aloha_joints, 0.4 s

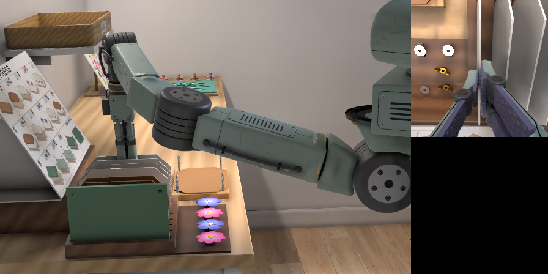R joints -22 104 83 66 79 102 107, 832 -126 137, 0 -1 -100, -46 89 -1, 1. Torso joints 592. Base. Camera -13 1129 587, 44 -86 -27, -89 -45 -3
[-0.390, 1.822, 1.442, 1.144, 1.387, 1.784, 1.875, 0.01, 0.592, 0.000, 0.000, 0.000]

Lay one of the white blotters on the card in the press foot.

[-0.392, 1.898, 1.400, 1.166, 1.374, 1.788, 1.758, 0.00, 0.592, 0.000, 0.000, 0.000]
